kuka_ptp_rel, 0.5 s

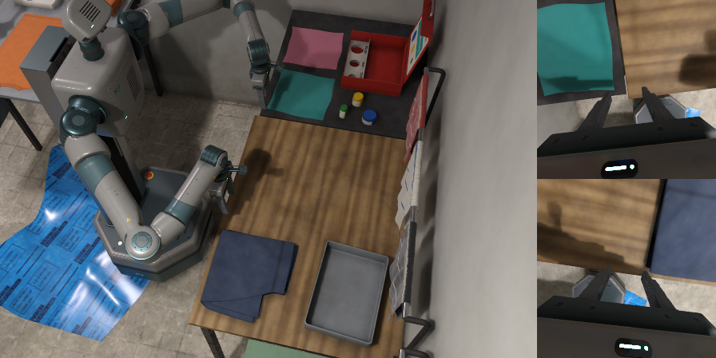R joints 68 45 -71 122 73 -99 72, 528 -216 911, 9 0 -100, 0 -100 0, 71. L joints 81 54 -87 117 79 -86 63, 549 284 912, 8 0 -100, 0 -100 0, 71. Torso joints 713. Base. Camera 902 -1049 2436, -14 53 -84, 97 22 -2

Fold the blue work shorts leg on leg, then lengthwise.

R: PTP_REL {A1 0.07, A2 0.06, A3 0.05, A4 0.63, A5 0.02, A6 -0.21, A7 0.52}
L: PTP_REL {A1 0.03, A2 0.49, A3 0.07, A4 0.85, A5 -0.34, A6 0.10, A7 0.38}
SET_base({forward -23.5, left 13.4, turn_left -0.01})
